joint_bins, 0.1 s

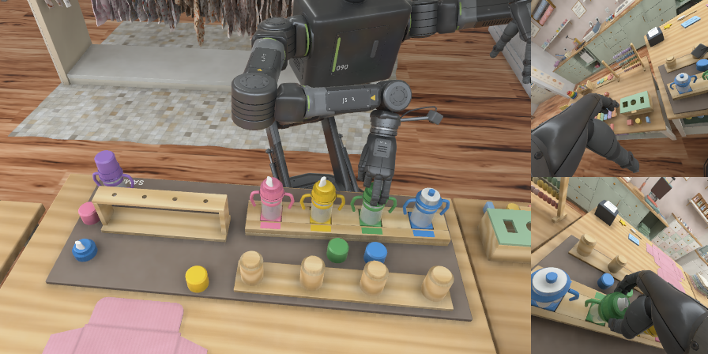R joints 102 30 -95 115 60 -102 114, 475 -111 139, 0 0 -100, 85 -53 0, 46, tips 12 17 124, 25 76 125, 8 78 125, -10 43 56, -22 42 51. L joints 117 63 -63 126 92 -104 62, 375 245 351, 0 0 -100, -100 0 0, 96, tips 15 12 123, 21 -106 124, 4 -106 125, -13 -107 122, -28 -104 102. Torso joints 230. Base. Camera 1028 -556 855, -67 20 -71, 30 95 -1

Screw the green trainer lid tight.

128 128 128 128 128 128 128 122 129 127 128 128 129 127 128 130 128 128 128 128 128 128 128 128 128 128 128 128 128 128 255 128 128 128 128 128 128 128 128 128 128 128 128 128 128 128 128 128 128 128
